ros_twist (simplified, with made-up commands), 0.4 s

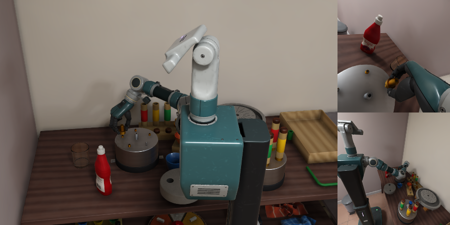R 364 -590 974, 0 0 -100, 86 51 0, 22, tips 14 27 124, 23 65 125, 6 62 125, -10 43 56, -22 42 51. Base. Camera 127 1001 2010, 1 -86 -51, -100 -2 1

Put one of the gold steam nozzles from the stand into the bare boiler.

twist: {linear: {x: -0.002, y: -0.002, z: -0.006}, angular: {x: 0.00, y: 0.00, z: 0.00}}
gripper: {position: 0.007}
thumb: {thumb_x: 0.000, thumb_y: 0.000, thumb_z: 0.000}
index: {index_x: 0.000, index_y: 0.000, index_z: 0.000}
middle: {middle_x: 0.000, middle_y: 0.000, middle_z: 0.000}
ring: {ring_x: 0.000, ring_y: 0.000, ring_z: 0.000}
little: {little_x: 0.000, little_y: 0.000, little_z: 0.000}
cmd_vel: {linear: {x: 0.000, y: 0.000}, angular: {z: 0.000}}
